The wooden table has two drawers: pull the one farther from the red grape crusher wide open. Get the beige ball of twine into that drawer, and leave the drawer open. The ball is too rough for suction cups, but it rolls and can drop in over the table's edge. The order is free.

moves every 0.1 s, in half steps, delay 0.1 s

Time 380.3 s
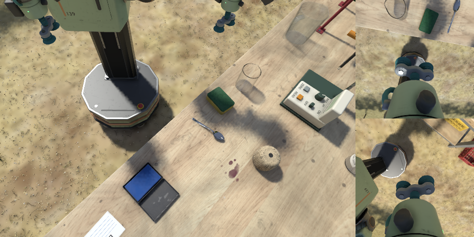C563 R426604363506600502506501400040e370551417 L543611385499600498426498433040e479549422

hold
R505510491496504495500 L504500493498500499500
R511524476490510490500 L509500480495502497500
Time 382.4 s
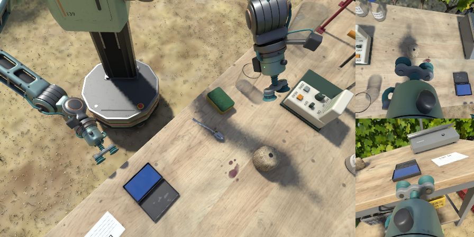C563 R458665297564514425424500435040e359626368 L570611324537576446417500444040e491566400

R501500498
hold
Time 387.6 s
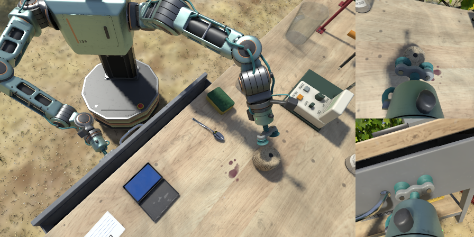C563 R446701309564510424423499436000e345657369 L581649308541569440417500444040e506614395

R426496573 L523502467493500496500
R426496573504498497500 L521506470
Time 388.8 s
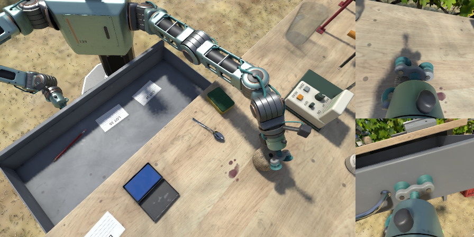C563 R396701355564510424424497435000e296664389 L590656294542566437417500445040e528641392

R466494536 L504514497e492492498
R480494523 L501508498
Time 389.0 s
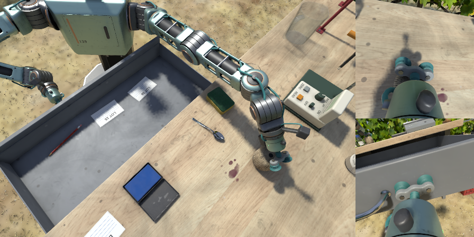C563 R392701359564510424424497435000e291666393 L590658293542566437417500445040e527640392

R491494513 L502504501
hold
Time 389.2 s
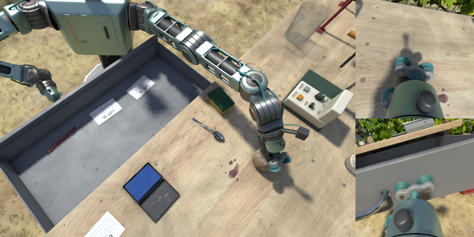C563 R391701360564510424424497435000e290666394 L590659293542566437417500445040e527639392

hold
hold
hold
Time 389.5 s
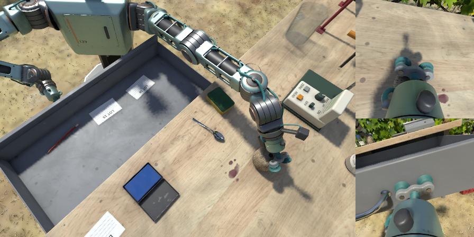C563 R391701360564510424424497435000e290666394 L590659293542566437417500445040e526639392

R500494504505500496530 L498500504500496504500
R499494506506500494500 L499500506498492508500e502502501
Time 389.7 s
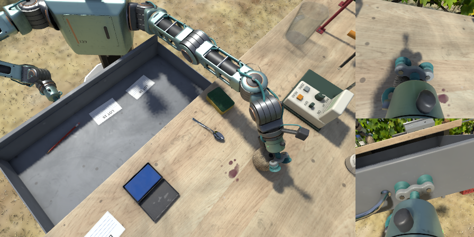C563 R391701360564510424424497435000e290666394 L590659293542566438417499444040e526639392

Re475520525 L499500506498492508500
R492492507e451540555 L500502504498494508500e504504502
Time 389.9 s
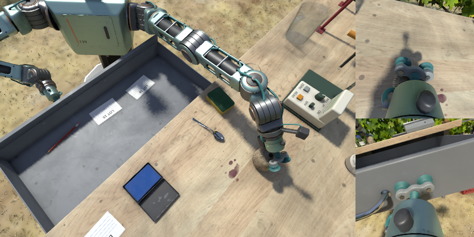C563 R391701360565510424424498435040e288668396 L590659294542567438419496441040e527641392

R486496504504498497500e445556570 L500500504498494508500
R491496504502496496500e454574575 L498498504499494506500
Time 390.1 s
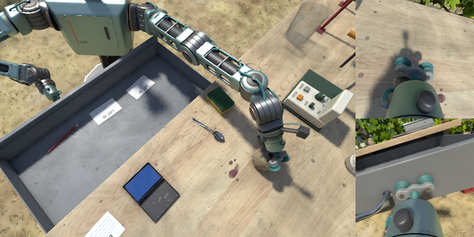C563 R390700360565510425424500435040e283673403 L590659294541568439421493440040e527640392

R487500502e458584584 L500504504499492506500
R480496498501498503500e464572585 L500504504498492508500e499496502
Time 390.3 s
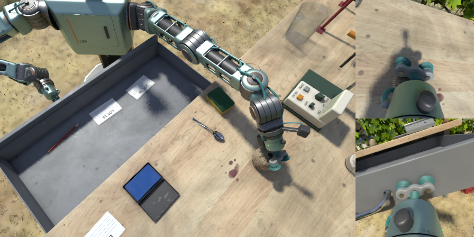C563 R389700361566510425425501434040e278683412 L590660295541568440423491437040e527639392

R479490497503494506500e472548576 L498502508498488512500
R480484498507490508500e477514554 L497502510496486516500e505502503
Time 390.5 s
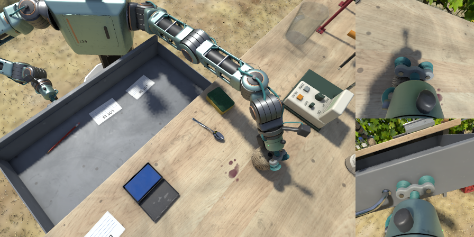C563 R386699360567512426426500433040e275688420 L590660295541569441426487434040e527639392

R480484498507490508500e479474530 L497504510496486516500e505500503
R485472503511484513500 L498508512496480523500e500492504
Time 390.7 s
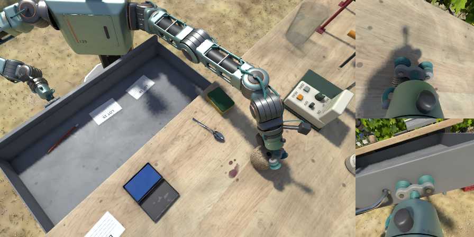C563 R384698360569516429428500430040e273686424 L589660296540571442430482431040e527639393

R485456506520472522500 L493508517496472532500
R493446505528466532500 L487512520495464538500
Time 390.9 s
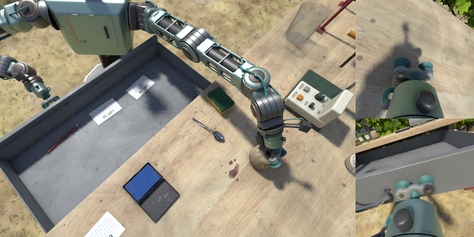C563 R383693361574525437435500424040e271678424 L589661298537574444440473425040e527637393

R508442502533466536500 L481514522496460541500
R539442499531470540500 L478514520498460540500
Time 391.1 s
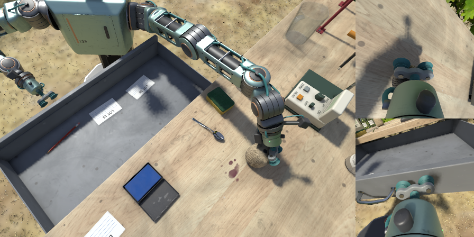C563 R384687361577541451446501416040e273670418 L587661301534579448457464417040e526633394

R578442495528476545500 L476516519498458538500
R609452494525484546500 L477518517496456537500
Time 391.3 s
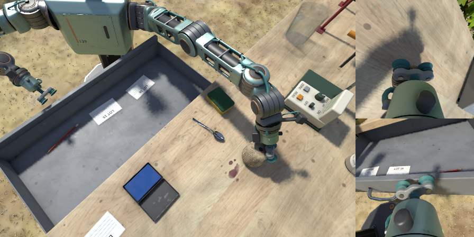C563 R391680361573557463454503411040e283661403 L584662303530583452475458413040e524630394

R621470496523494540500e661398365 L475516516497456535500
R626494499521504532500e666420393 L466514511502458533500
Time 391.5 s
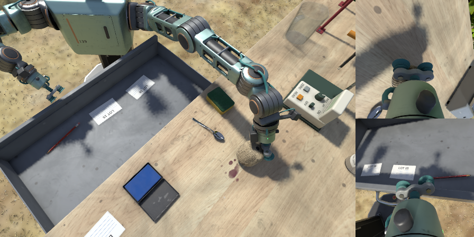C563 R404677361565570471456504410040e300650388 L581664305526586456495455411040e523627395

R625512500519514524500e661422427 L453506502506466531500
R625524500518520521500e662426450 L438502489508482523500
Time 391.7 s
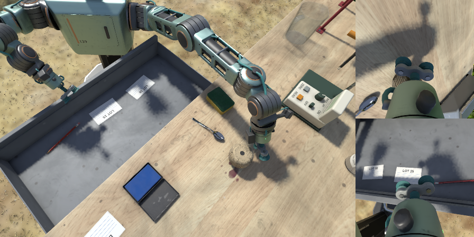C563 R418678361557578474452506413040e317641379 L576665305522589461512458410040e521627394

R626526499517520519500e663428473 L429500475509502509500
R625530498515518518500e658446486 L424498468510522499500
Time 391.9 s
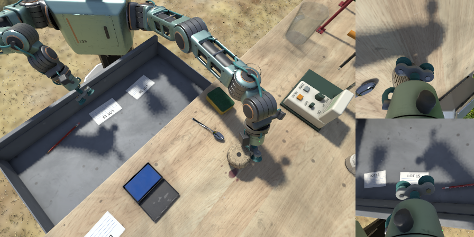C563 R432680361549584476445508417040e335634376 L569665302518591464515461409040e519628392

R614536496515516515500e650476493 L426498468511538492500
R599546495510512510500e626504494 L425498475512546491500
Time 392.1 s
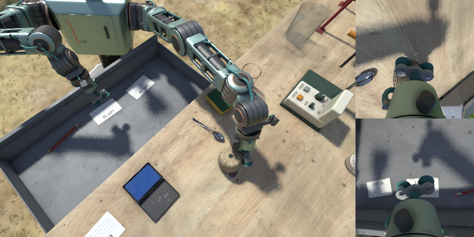C563 R444684360542588478439509421040e351630376 L561665299516592465501464407040e516630390

R579558489506508506500e597524494 L422498480513548489500
R561566488e568538492 L420496492512546491500
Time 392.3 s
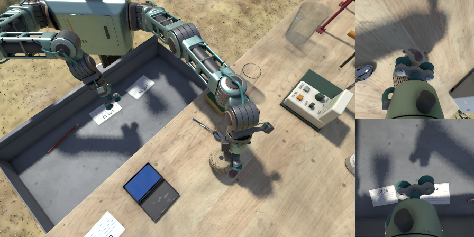C563 R453690360538590479436509423040e362632375 L553665297514593467483469406040e513629388

R553574486 L416496504511542492500
R548568488 L416496516508536493500
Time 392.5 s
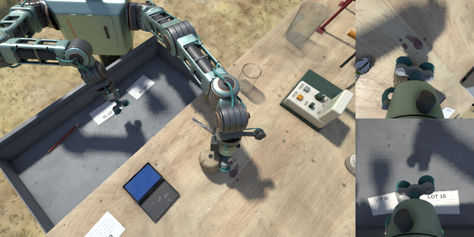C563 R459698358538590480436510424040e369637374 L544665297511594468468473409040e508624389

R538554489 L419498526506530494500
R524536493 L421498536502524496500
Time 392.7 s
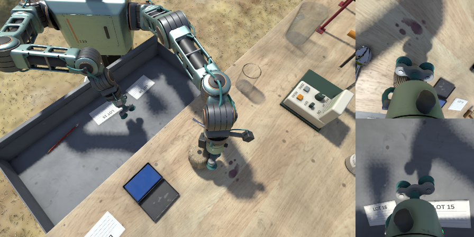C563 R463704357538590480436510424040e373640374 L535665299510595469457476413040e502616391

L422498542501520498500
R500504500 L425498545501516498500
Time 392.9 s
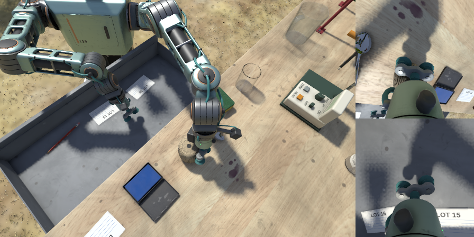C563 R465706357538590479436510424040e374642374 L527665304509594468450477417040e494608395

L428498547500512500500
L435500548502510501500
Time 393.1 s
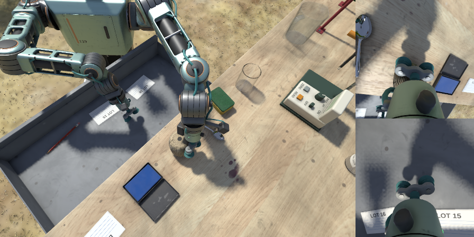C563 R464706357539590479436510424040e374642374 L519664309507594468446477419040e486602399

L444500544502508501500
L453500540502506501500
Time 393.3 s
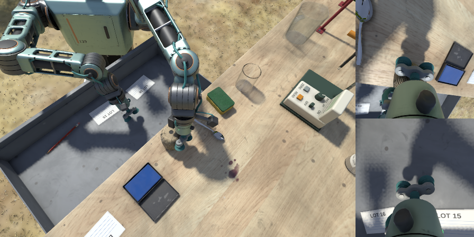C563 R464706357539590479436510424040e374642374 L513664314506594468443477421040e481598403

R500500500 L457500536
L458500534501502503500e471476532
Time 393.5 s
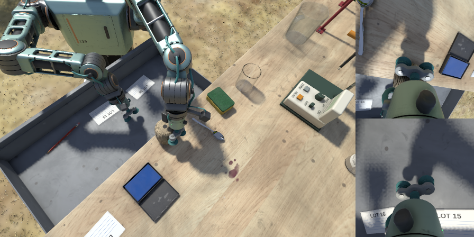C563 R464706357539590479436510424040e374642374 L508664318506595468442477422040e476596406

L457500536501504503500
L462492536
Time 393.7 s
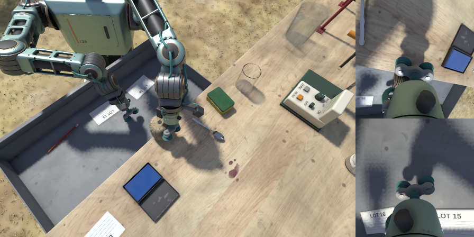C563 R465706357539590479436510424040e374642374 L504665322504595468442476422040e473593409

L463478534
L467460530
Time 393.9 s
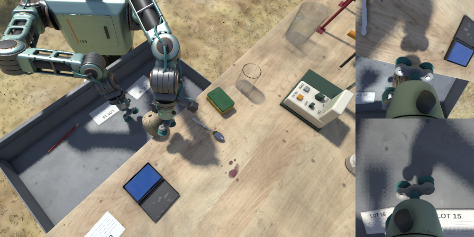C563 R465706357539590479436510424040e374642374 L500662325504595468441476423040e469591413

L477442521
L486432513499500502500
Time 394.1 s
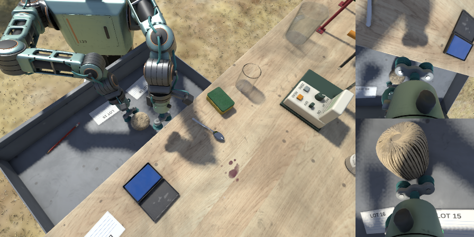C563 R464706357539590479436510424040e374642374 L497656328504595468441476423040e468588417

L492430507
R495492504 L495440504
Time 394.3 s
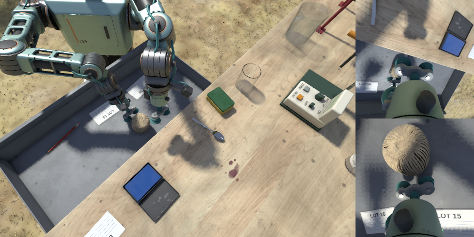C563 R465706357539590479436510424040e374642374 L496649329504594467441476423040e469587420

R489478512 L498454504
R480460516 L499470502
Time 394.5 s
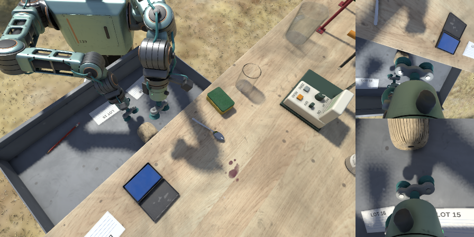C563 R463704358539590479436510424040e373641374 L496644329504595468441476423040e470586421

R468444521
R458430514
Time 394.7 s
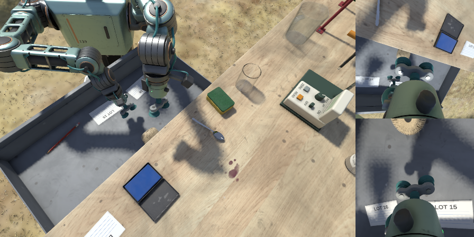C563 R460698360539590479436510424040e369637374 L496642329504595468441476423040e471585422

R449420497
R444416485
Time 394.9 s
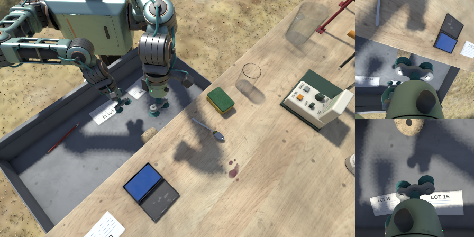C563 R455689360539590479436510424040e364632376 L496642329504595468441476423040e471585422

R444414481e446440523
R452426483e457446524
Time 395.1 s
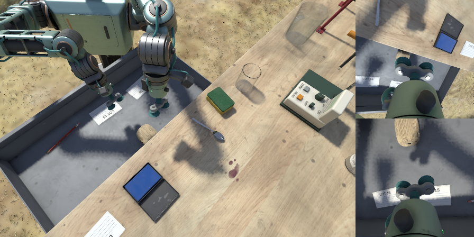C563 R449680358539590479436510424040e358626378 L496642329504595468441476423040e471585422

R464444487
R477468492
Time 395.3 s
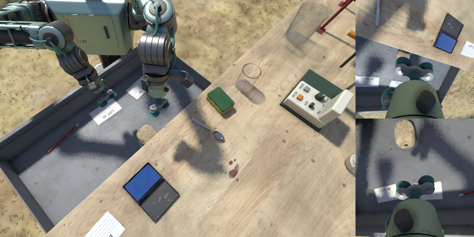C563 R445674357539590479436510423040e354621380 L496642329504595468441476423040e471585422

R491486495 L500500500
hold
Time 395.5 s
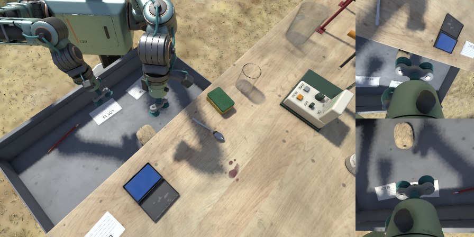C563 R443672356539590479436510423040e353621380 L496642329504595468441476423040e471585422

hold
hold
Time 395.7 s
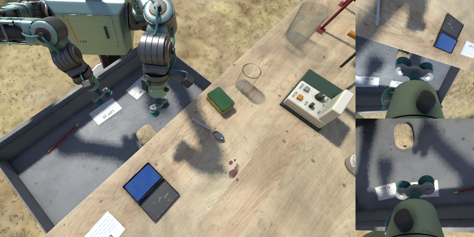C563 R444672356539590479436510423040e353621380 L496642329504595468441476423040e471585422

hold
hold
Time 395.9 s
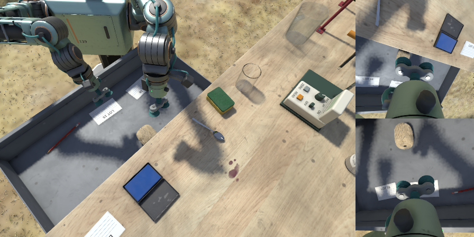C563 R443672356539590479436510423040e353621380 L496642329504595468441476423040e471585422

hold
hold
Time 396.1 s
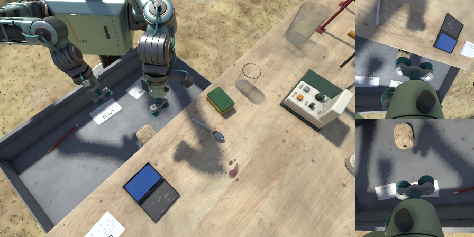C563 R444672356539590479436510423040e353621380 L496642329504595468441476423040e471585422

hold
hold
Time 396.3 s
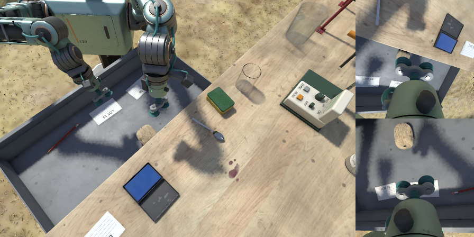C563 R444672356539590479436510423040e353621380 L496642329504595468441476423040e471585422

hold
hold
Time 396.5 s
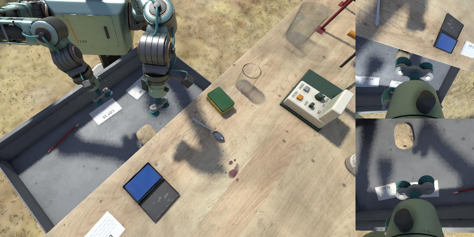C563 R444672356539590479436510423040e353621380 L496642329504595468441476423040e471585422

done
